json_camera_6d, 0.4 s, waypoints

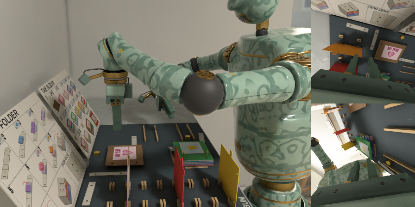R 62 38 1234, 35 66 -67, -4 72 69, 22. L -108 57 871, 1 96 27, -7 -27 96, 30. Base. Camera 1266, 0 -96 -26
{"right": {"position": [0.062, 0.038, 1.234], "rotation": [-0.936, 0.214, -0.280, -0.041, 0.723, 0.690], "gripper": 0.022}, "left": {"position": [-0.108, 0.057, 0.871], "rotation": [-0.998, 0.025, -0.066, -0.070, -0.272, 0.960], "gripper": 0.030}, "base": [0.000, 0.000, 0.000]}

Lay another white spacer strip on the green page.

{"right": {"position": [0.061, 0.035, 1.237], "rotation": [-0.934, 0.217, -0.283, -0.040, 0.724, 0.688], "gripper": 0.022}, "left": {"position": [-0.148, 0.105, 0.944], "rotation": [-0.998, 0.016, -0.067, -0.069, -0.276, 0.959], "gripper": 0.030}, "base": [0.000, 0.000, 0.000]}
